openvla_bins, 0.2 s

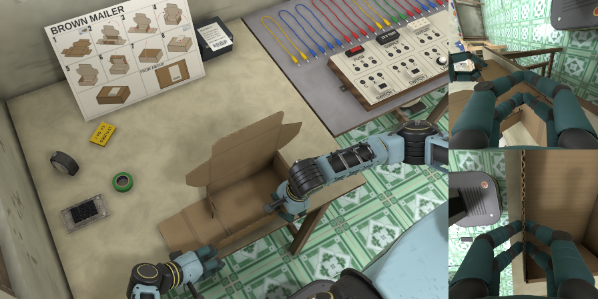R 164 157 1123, -9 43 90, -48 -81 34, 0, tips 18 -6 130, 19 6 131, -19 6 131, -19 -6 130. L -21 279 1059, 69 -5 73, -53 66 54, 0, tips 19 6 130, 19 -5 130, -19 -5 130, -19 5 130. Base. Camera 1098, 3 -51 -86

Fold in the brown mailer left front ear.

128 128 128 128 128 128 0 128 128 128 128 128 128 128 128 128 128 128 128 125 107 141 128 128 129 0 128 135 132 128 118 135 128 118 135 128 139 135 128 128 128
